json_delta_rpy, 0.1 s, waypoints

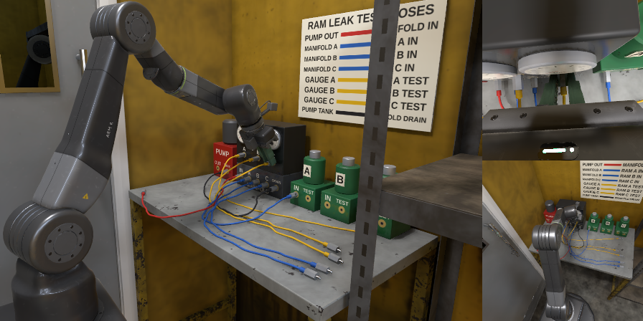R 696 90 124, 52 1 -86, 3 -100 0, 15. Base. Camera -31 -711 376, 59 77 -23, 79 -61 0

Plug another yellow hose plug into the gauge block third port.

{"arm": {"position": {"x": -2.4, "y": 0.2, "z": -0.2}, "rotation": {"roll": 0.0, "pitch": -0.3, "yaw": 0.1}, "grip": 0.00}, "base": {"forward": 0.5, "left": 0.4, "turn_left": 0.0}}
